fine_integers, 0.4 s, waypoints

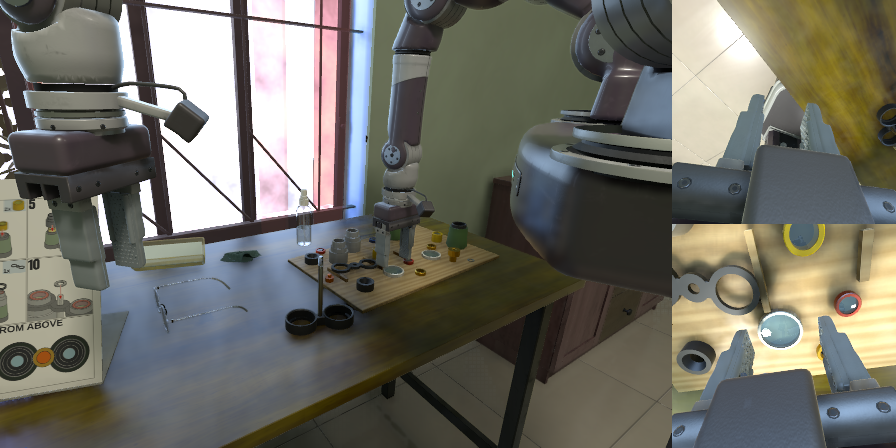R 374 -259 45, -1 0 -100, -41 -91 0, 61. L 465 292 226, 0 0 -100, 25 -97 0, 36. Base. Camera 133 481 382, 44 -84 -33, -88 -47 3
37380,-25889,4477,30725,-6542,-156,6100,46516,29244,22588,31119,4029,-25,3614,0,0,0

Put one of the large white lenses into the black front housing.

37534,-25409,2617,30717,-6526,-94,6100,46533,29237,22582,31122,4005,-44,3614,2,-6,0
